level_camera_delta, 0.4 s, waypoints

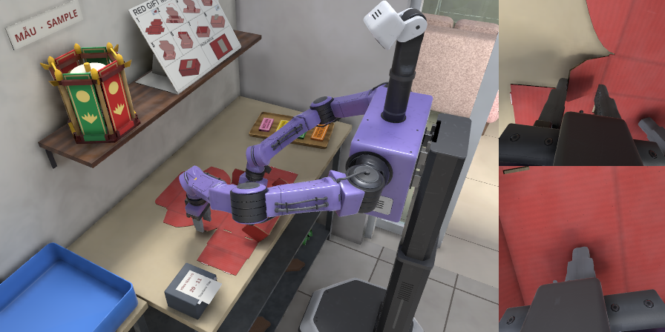R -42 1128 1150, -20 94 -26, -90 -7 43, 0. L -196 1088 1036, 3 100 8, 43 -9 90, 40. Base. Camera 1947, -2 63 78, 100 3 0

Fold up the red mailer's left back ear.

R500507500500500500500 L488531476525500488499 B500500500
